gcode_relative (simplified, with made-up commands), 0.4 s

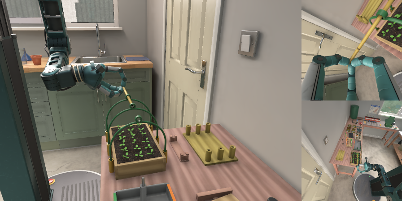R 311 -125 149, 86 -4 -50, -50 2 -86, 2, tips 0 -15 136, 6 4 136, -5 3 137. Camera 184 -836 374, 29 89 -35, 95 -31 0

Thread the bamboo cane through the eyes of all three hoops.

G91 G1 X-0.5 Y-10.8 Z-0.3 A0.0 B0.0 C0.0 S0.0
